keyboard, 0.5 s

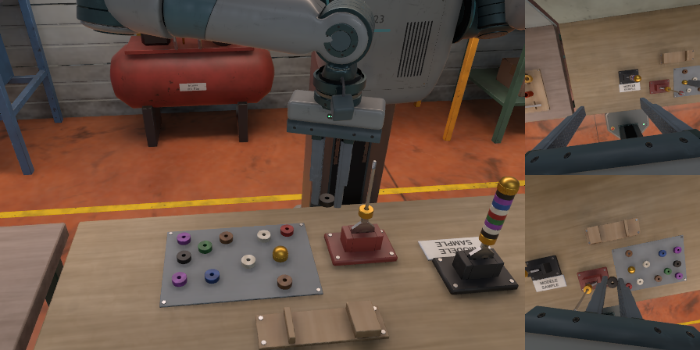R 103 425 553, 0 100 0, -97 0 25, 24. L 459 230 578, 0 100 0, -99 0 -13, 128. Camera 1333, 0 57 82, 100 0 0

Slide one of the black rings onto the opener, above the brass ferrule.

R> d61 r50 w26 q5 x4
